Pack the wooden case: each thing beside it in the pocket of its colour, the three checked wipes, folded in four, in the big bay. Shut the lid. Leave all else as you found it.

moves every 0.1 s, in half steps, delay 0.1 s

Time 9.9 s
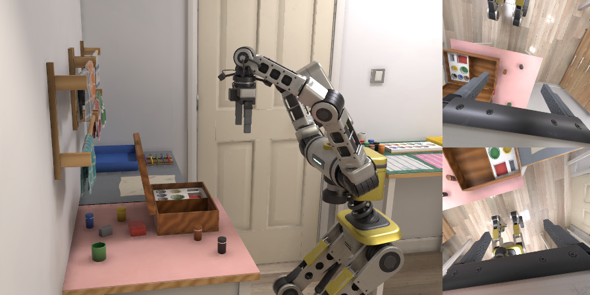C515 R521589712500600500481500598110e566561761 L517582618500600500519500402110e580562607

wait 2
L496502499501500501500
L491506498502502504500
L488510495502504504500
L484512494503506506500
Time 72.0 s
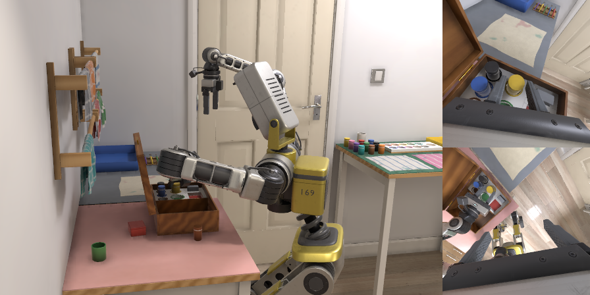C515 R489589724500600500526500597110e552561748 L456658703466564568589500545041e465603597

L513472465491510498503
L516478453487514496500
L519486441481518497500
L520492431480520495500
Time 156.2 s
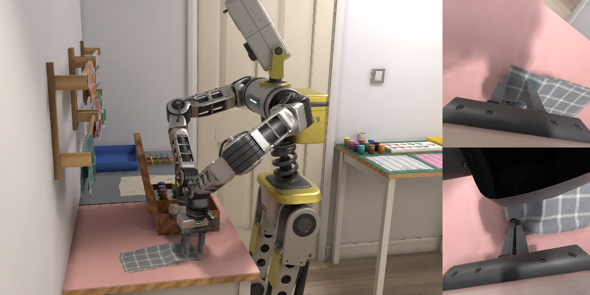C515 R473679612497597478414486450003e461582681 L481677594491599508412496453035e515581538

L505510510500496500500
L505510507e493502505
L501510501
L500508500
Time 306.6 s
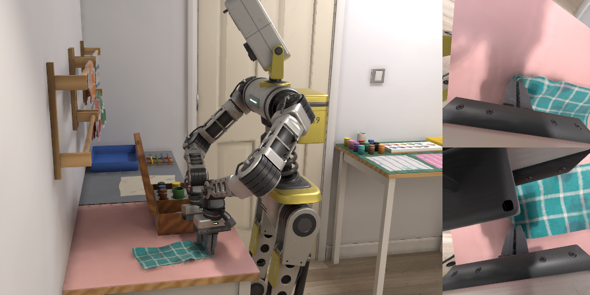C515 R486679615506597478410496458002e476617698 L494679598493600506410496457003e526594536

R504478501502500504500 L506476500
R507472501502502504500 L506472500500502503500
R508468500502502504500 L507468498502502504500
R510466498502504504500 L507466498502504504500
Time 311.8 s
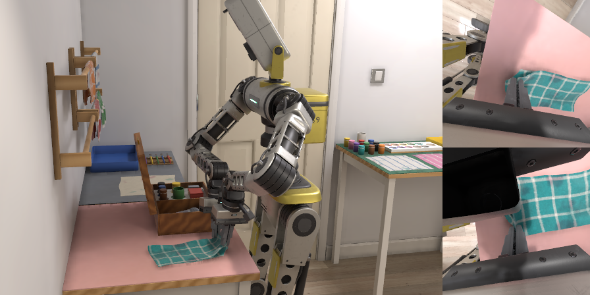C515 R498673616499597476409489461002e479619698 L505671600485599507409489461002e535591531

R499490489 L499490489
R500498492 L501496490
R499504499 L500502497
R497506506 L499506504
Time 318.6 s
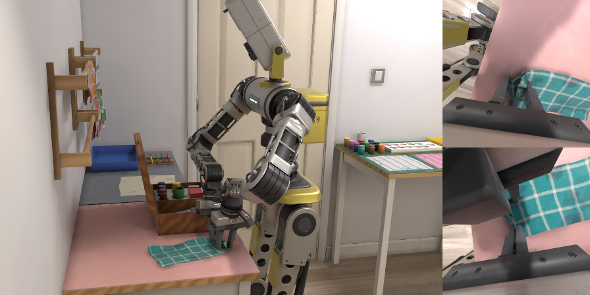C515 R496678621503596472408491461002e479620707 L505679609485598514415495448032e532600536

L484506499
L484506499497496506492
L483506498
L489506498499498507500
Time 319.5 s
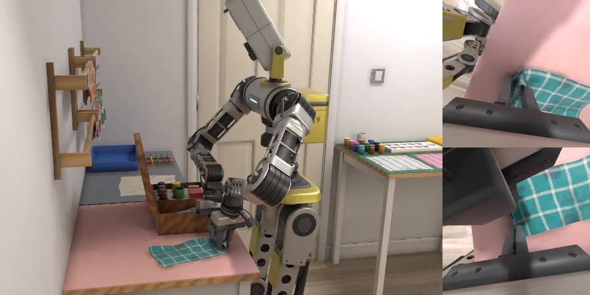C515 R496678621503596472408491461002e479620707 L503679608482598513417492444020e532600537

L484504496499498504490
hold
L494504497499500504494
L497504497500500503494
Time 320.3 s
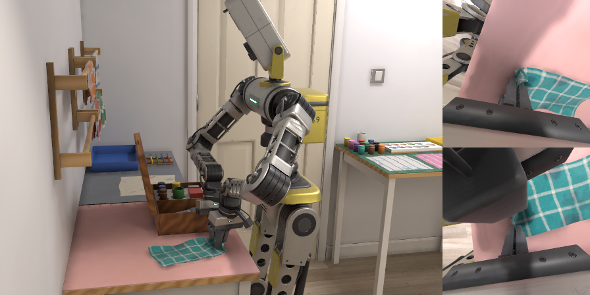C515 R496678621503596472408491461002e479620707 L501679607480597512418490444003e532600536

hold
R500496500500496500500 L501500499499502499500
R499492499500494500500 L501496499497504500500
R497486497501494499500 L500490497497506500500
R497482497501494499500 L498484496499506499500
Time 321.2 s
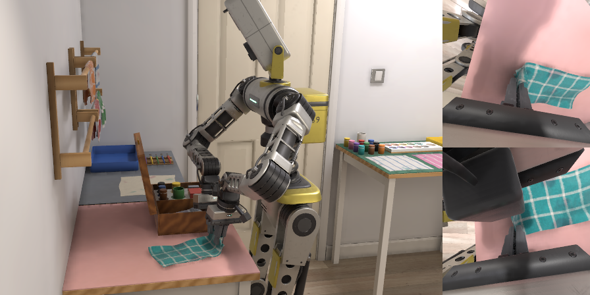C515 R494670620505596473411492454002e475616705 L499673605482598511413489451003e531596535

R485468492503498503500e481480485 L487470488499506499500e491472489
R483466489503502503500 L485472487500504497500
R480468490501504501500 L484474485500504497500
R478470488501504501500 L481476485501504499500
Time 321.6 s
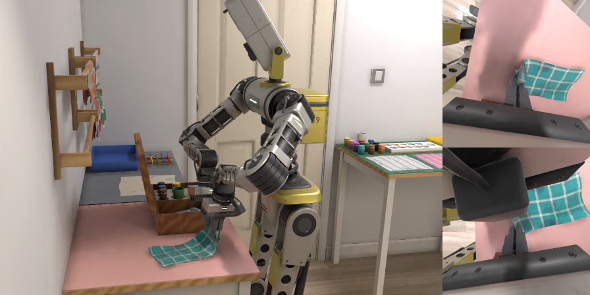C515 R491663617504597474411491455002e472613702 L496666603484598511411490455003e530590533

R477472490503504503500 L481480485
R478476491503504503500 L482484487501502499500
R481482494 L485488489
R486488495500502503500 L490492491500502500500
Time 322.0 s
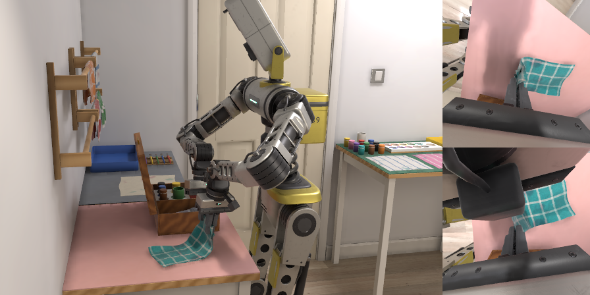C515 R486658615502597475410491457002e470610699 L492662601485598513410492457003e530587531

R491494498 L494496492
R494496500
hold
L500502497
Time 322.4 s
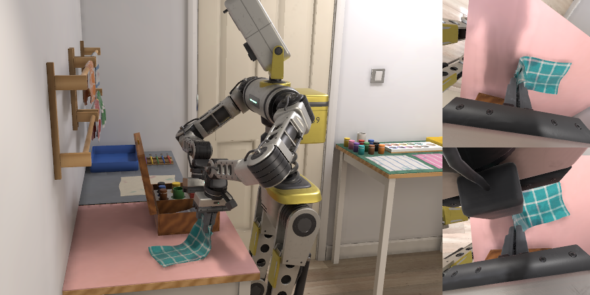C515 R485656614501597475410490457002e470609698 L491661600484598514410491457003e531586531

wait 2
R490500499501502501500 L494500495501500501500
R480500495503502506500 L487500491504500501500
R473498491502502510500 L481500488504502501500
R467498489502502513500 L478500485506502503500
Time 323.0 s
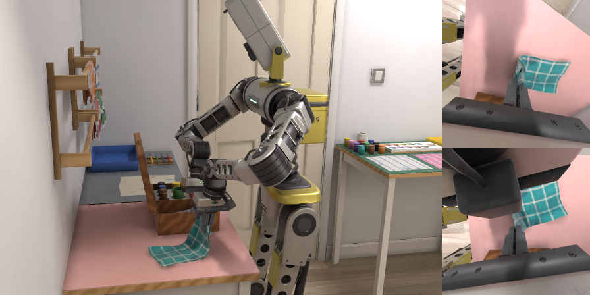C515 R483656613498597476410488458002e469608697 L489661599483597516410492458002e532585530

R458500486503504514500 L472500483509502502500
R453502484503504514500 L469502480509502502500
R451504482502506515500 L468504482507502504500
R451508482502506515500 L468508482507502504500
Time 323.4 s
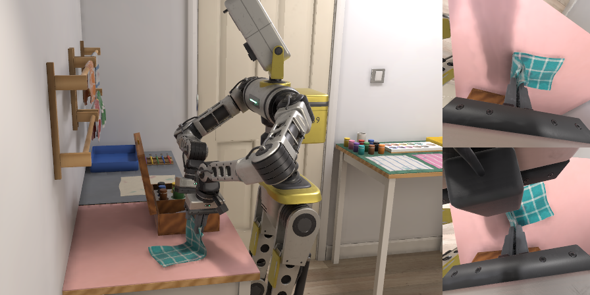C515 R474656610489597477411481460002e468606693 L483661596481596522409492459003e533583529

R450514484503506514500 L469512480506504503500
R450518484503506514500 L471516482506504503500
R453520487503506514500 L474520484504504501500
R455524486503506511500 L478522485503504500500
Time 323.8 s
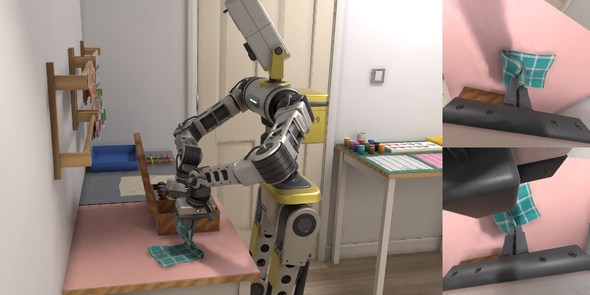C515 R465659605480596479411473462002e469605688 L475663593479594528408491461003e533584529

R458528489502506510500 L481522485503502500500
R463530490502504510500 L482524487503502500500
R467530492502504510500 L485526489501502499500
R470532494502504507500 L488526489503502497500
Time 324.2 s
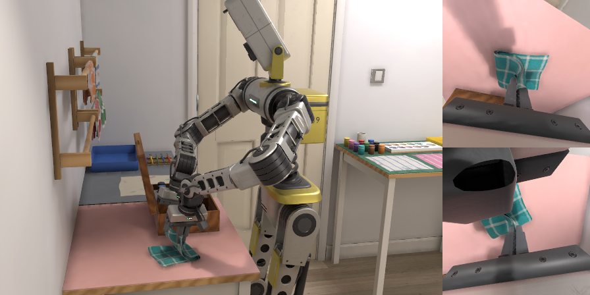C515 R458664602474595480412469464002e471606684 L470667590479593531408491462003e530586531

R474532498 L491526492
R477530501502504504500 L495524493500502497500
R480526501 L498520496
R482522502502502504500 L500516494
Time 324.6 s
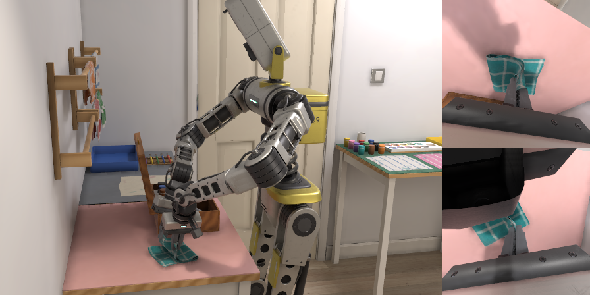C515 R455670600473594481412467466002e473607682 L467672589480592532407493463003e528588532

R486518503 L503514494
R487514505 L504510496
R487510505 L507508498
R489508506
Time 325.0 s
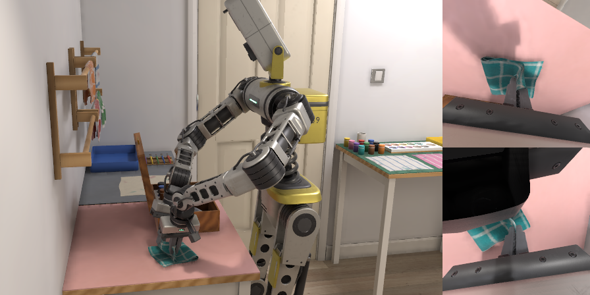C515 R454673600472594481412467466002e473608681 L466674588480592532407493463003e528588533

L507504498
hold
hold
R489504506502502504510 L507504498500502497496
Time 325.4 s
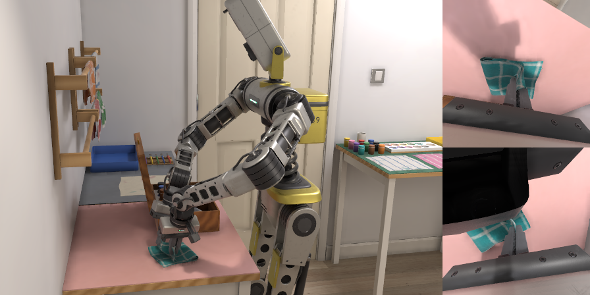C515 R454673600472594481412467465002e473608681 L466674588480592532407493463003e527589533

R487504505502502504507 L506502497500502497506
R486502506 L504502496
R496498499501502501507 L497498497500502497507
R494498497 L494498497501502496500e490494502
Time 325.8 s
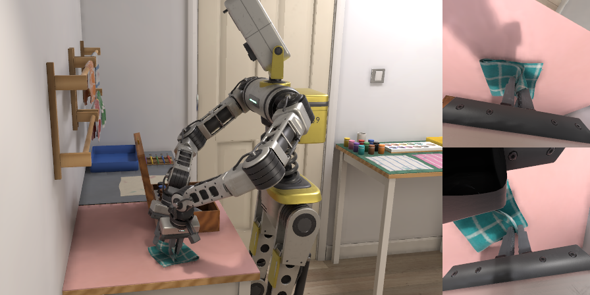C515 R452673600470594482412466466016e473608681 L466674588482593532407494464015e527588533

R494498497500500503506 L494498497503500497507e490494502
R494496497 L494498497501500499500
R496496499 L494496495500500497500
R497492497 L491492495501500496500
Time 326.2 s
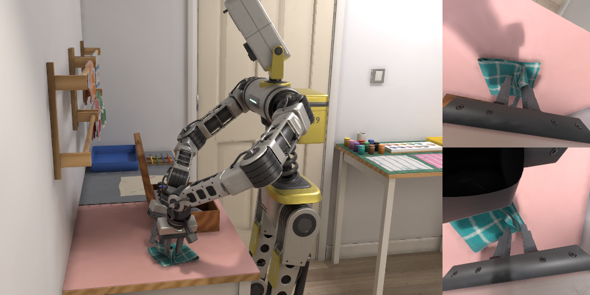C515 R450673600469593482413465466022e473607680 L465673587484593533407497464022e526587533

R497488497501502501504 L490490493501500496504
R497486497 L490488493498500496500
R499486499 L488486492
R500484500503500500500 L490484493500500497500
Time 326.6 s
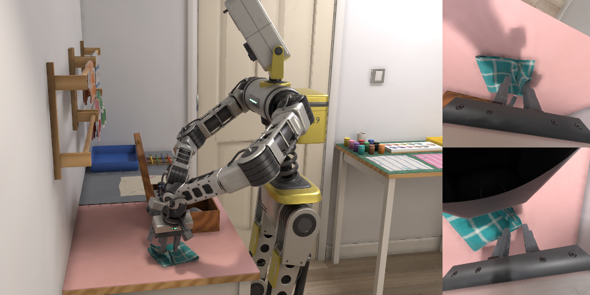C515 R450670599469593483413464467026e473606680 L462671585487593533407499464026e524586533

R497482500503500500504 L491482492498500496503
R499480499501500501500 L493478493497500497500
R500480500501502501500 L496476496496500499500
R503484500 L498480496496500499500
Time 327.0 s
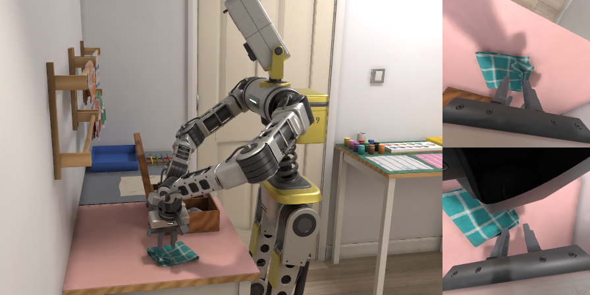C515 R450666599468593485413465467030e472604679 L461666584489594531407500464029e524584533

R503488500501500501500 L499484499
R500492500 L499492499499500499500
hold
L500500500
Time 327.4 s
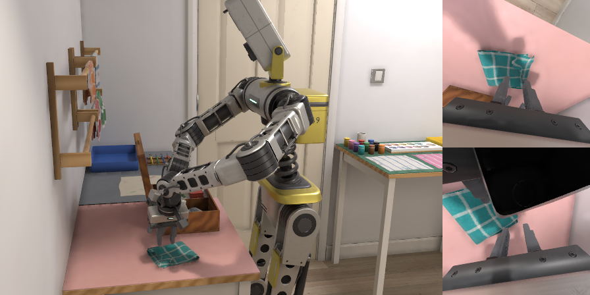C515 R450664599467593485413464466030e471604679 L461664584489595530407501464029e523583533

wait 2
R503490503e493490502 L503498500500498500500
R509478505499502499500 L504498501500498500497
R513468509 L504500501500498500500
R515460511499502499503 L506500503500496500500
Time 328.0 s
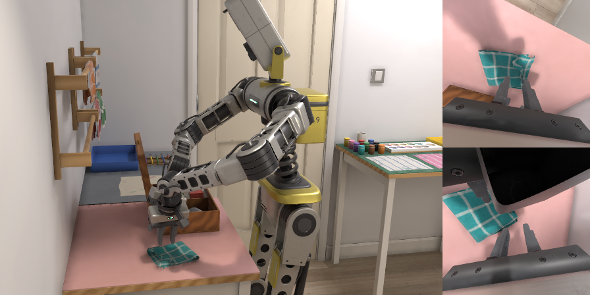C515 R451661600468593485412464467030e470602681 L461664584489595530407501463026e524583533

R515446516497502500500 L507500501500496500497
R515436522494502503500 L509500502500496500494
R514428529493502505500 L509500502499494499500
R510420534495502506500 L507500504496494496496
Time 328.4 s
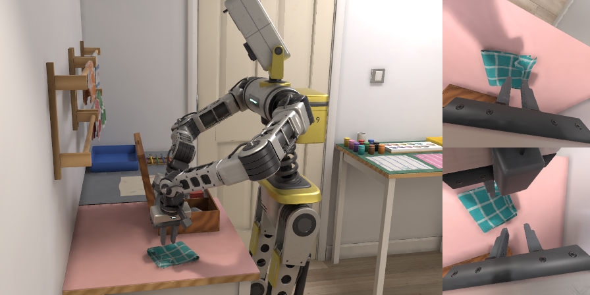C515 R455648604466592482412462470033e466599687 L463664584488595529408501460020e525583532

R507414539495502509500 L507502504496496496500
R508410542493502510503 L507504504496496496496
R505408545493504510500 L509504502494496495500
R499408548495504509500 L507502504494498495500
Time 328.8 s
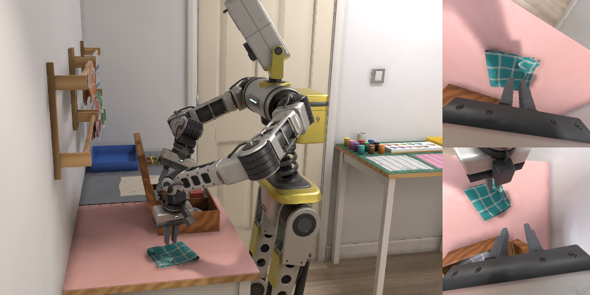C515 R457629613460589478415455473036e461593695 L464664585490596525410502457012e524583533

R494412551496502510500e479458538 L507502504497498494500
R488414554496502510500e476440544 L504504504497496494497
R481414556498502509500e476414553 L503506503496496496500
R476416559499502507503e480402566 L503506503496498496500
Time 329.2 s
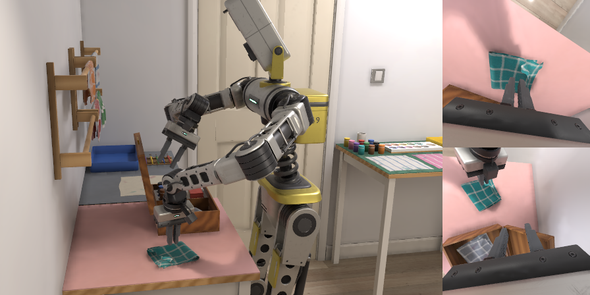C515 R455609625453585476418447477036e456579705 L466665586493597522411504455008e522583534

R474418561499502507500e492420566 L506504503496498496500
R473420559498502509500e500444565 L506504503496498496500
R473418559498502509500e507436569 L503504503496498496500
R473418559498502509500e513438569 L503506503496498496491
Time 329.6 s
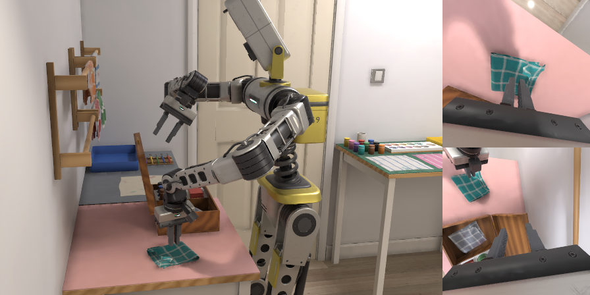C515 R450591638447581475421442479039e456563720 L467666586496598519412505453008e520584535

R472418561499502507500 L503506503497498497500
R469418558499502507500 L504506501498498496500
R464420554500502506500 L504508501497498494500
R458420551500502506500 L503508503496498496500
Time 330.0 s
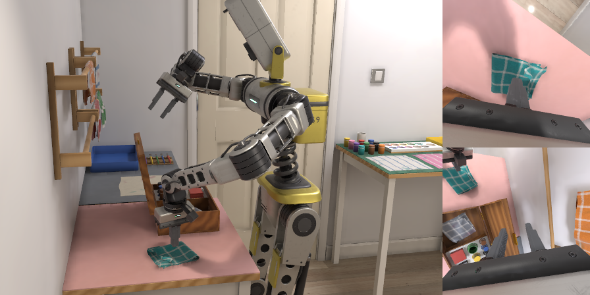C515 R443573651442577474425437480039e460555732 L467667587499599517413507452000e519584536

R453422549500504503500 L501508501497498497500
R448422548500504503503 L501508501499498499500
R445422545 L501508501499498499500
R444424544501502501500 L501508501499498499500
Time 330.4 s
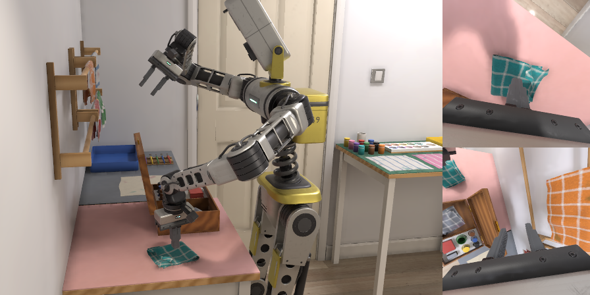C515 R433555662440576476426436482042e463550738 L468669587500599514414508450000e518585537

R445424542501504501500e517456511 L501508501497498497500
R445424542e520452510 L500508500
R444428541501504501500 L500508500499498499500
R442436537 L503508500499498499500
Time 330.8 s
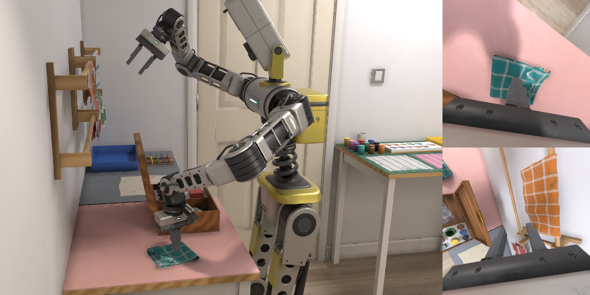C515 R421539672439576477425436483042e467541738 L468671587502599513414508449000e517586538

R438450527 L501508499497500497500
R435462524501502499500 L500510500
R433474517 L500510503499500499500
R435482511501502499500 L500508500
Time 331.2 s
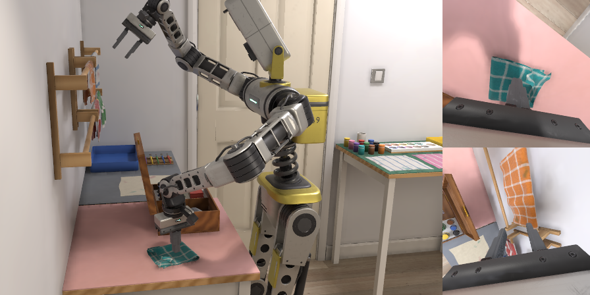C515 R407528678440577479424437483042e466536732 L468673587503599511415509449000e515587539

R445488507503500497500 L501506499
R456492506501500499500 L500506500499500499500
R470494503 L500504500
R482498502500502500500
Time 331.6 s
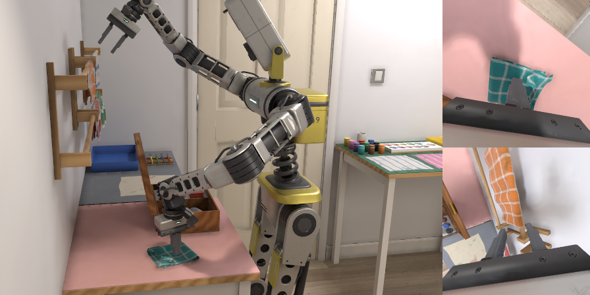C515 R396526679442579480423439482042e465533726 L468674587504599511415509448000e515587539

R492498500
R497500500500500500500
L500500500
hold
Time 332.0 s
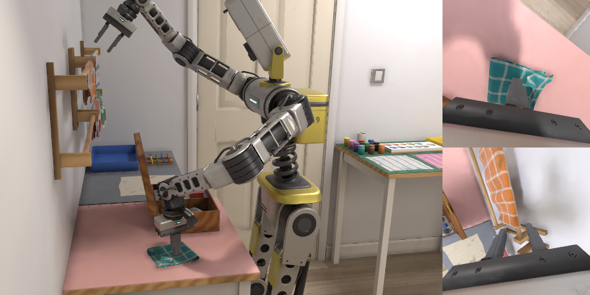C515 R394526679442579480423439483042e465533725 L468674587504599510415509448000e515587539

R500500500
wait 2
L500504500
L500506500
L500508500
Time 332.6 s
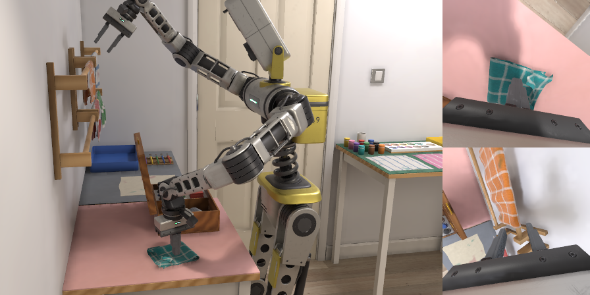C515 R394526679442579480423439483042e465533725 L468675587504599510415509448000e515588539

L499510499
L497512497
L494510495
L494504492
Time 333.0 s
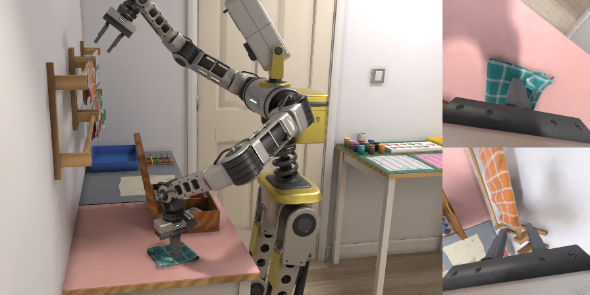C515 R394526679442579480423439483042e465533725 L468677587504599510415509448000e515589540

L492502490
L491502486e497496500
L490500488e494492500
L490500488
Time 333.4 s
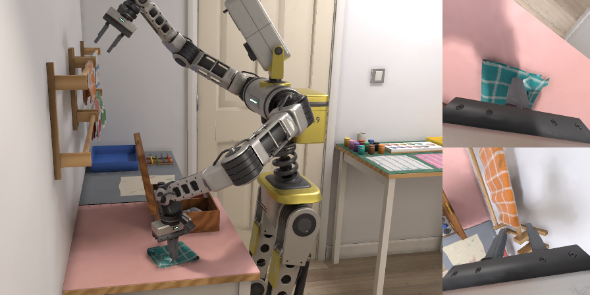C515 R394526679442579480423439483042e465533725 L466678584504599510415509448000e514588540

L491500486
L491500486
L491500486
L491500489
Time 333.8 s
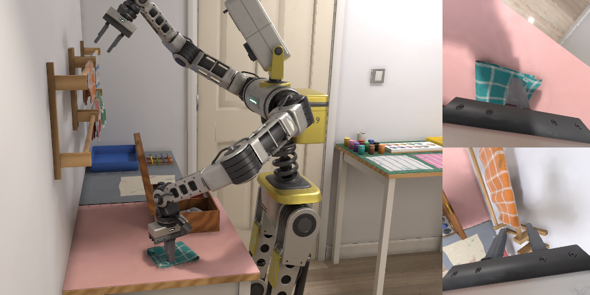C515 R394526679442579480423439483042e465533725 L464678581504599511415509448000e514588540

L491500489
L490500488
L490498488
L491498486
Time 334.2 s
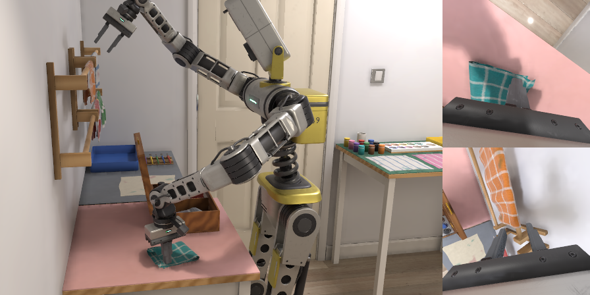C515 R394526679442579480423439483042e465533725 L462678579504599511415509448000e514588540

L491496486
L492492490
L493486493499500501500
L497480497
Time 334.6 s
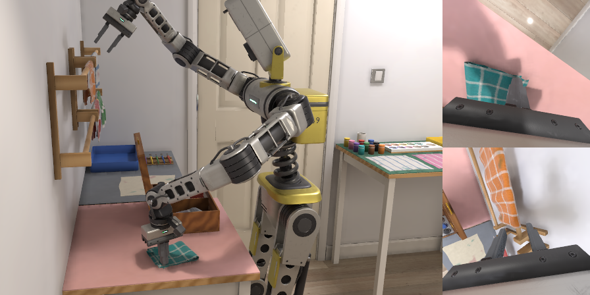C515 R394526679442579480423439483042e465533725 L460676577504599510415509448000e514587540

L501474501497500503510
L508470512496500504500
L514468521495500506519
L520472529495500506500
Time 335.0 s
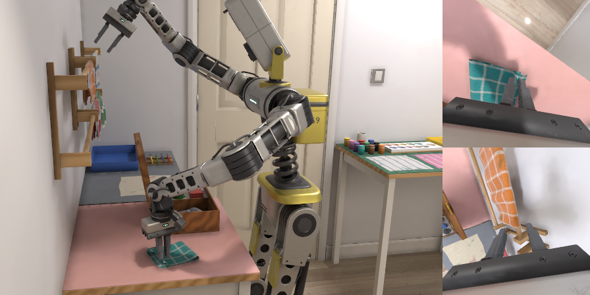C515 R394526679442579480423439483042e465533725 L461670578501600508415505448020e515584538

L524476536495500506505
L529486540493500505500
L532496542493500505505
L533504547494500503500e490504508
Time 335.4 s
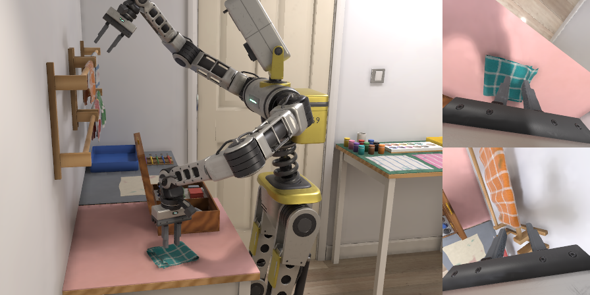C515 R394526679442579480423439483042e465533725 L466666586496600503415499448031e515583537

L535508545494500503505e486508512
L530508541494500503500e486508512
L527506536496500502500
L520504526
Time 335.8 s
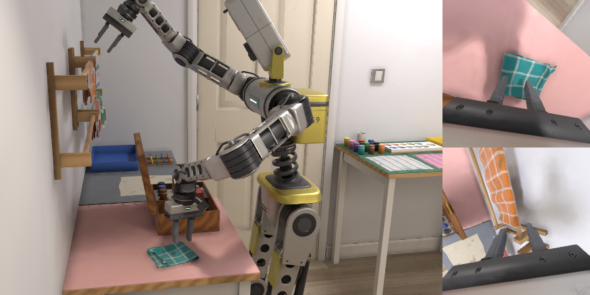C515 R394526679442579480423439483042e465533725 L474667595494600499415494448035e513585540

L511504515499500501500
L505502507
hold
hold
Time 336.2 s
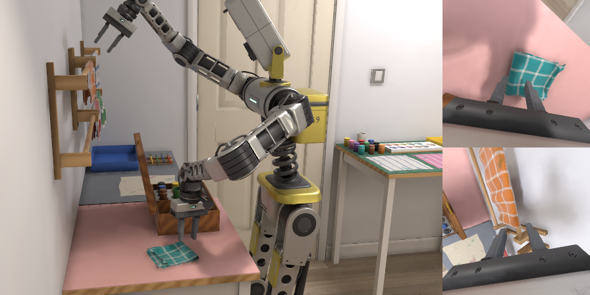C515 R394526679442579480423439483042e465533725 L476668598493600498415493448035e512586541

hold
L500506500
L500512500
L501518501
L501522501
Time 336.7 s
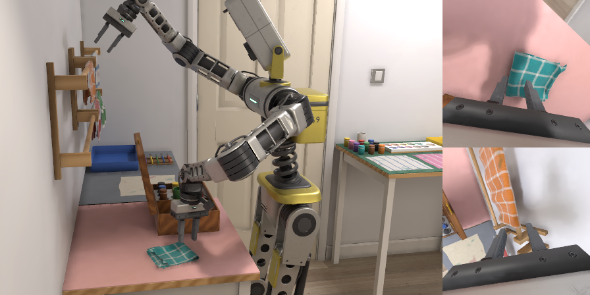C515 R394526679442579480423439483042e465533725 L476670598493600498415493448035e512587541

L501524501
L501522499499500501500
L501520499
L500518500
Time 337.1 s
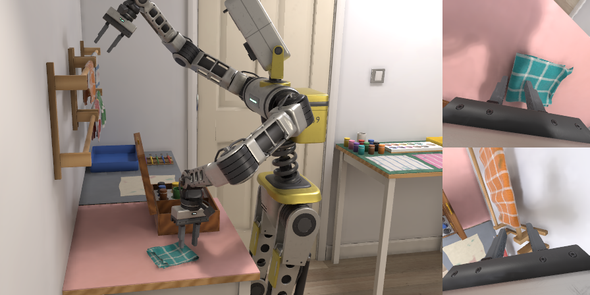C515 R394526679442579480423439483042e465533725 L476675598492600497415492448035e512590542

L500516500
L500514500497500500500
L500514500
L500512500
